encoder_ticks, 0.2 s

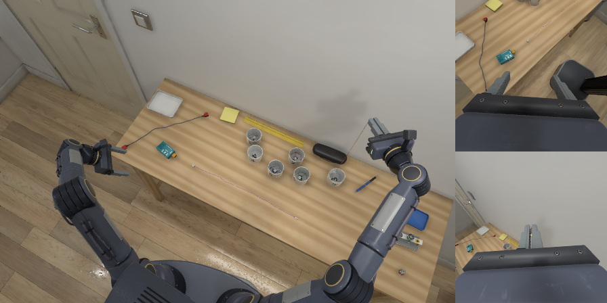R joints 31 27 19 47 31 56 117, 671 -387 578, 84 45 -31, 47 -88 0, 3. L joints 24 29 -29 83 37 74 55, 451 439 242, 30 -53 -79, -87 -50 0, 88. Torso joints 586. Camera 60 -153 1502, 39 15 -91, 29 -96 -4
2396,2359,2269,2584,2400,2681,3376,3,2323,2373,1722,2994,2473,2886,2677,88,586

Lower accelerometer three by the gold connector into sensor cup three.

2381,2410,2257,2495,2383,2716,3393,0,2323,2373,1722,2994,2473,2886,2677,88,586
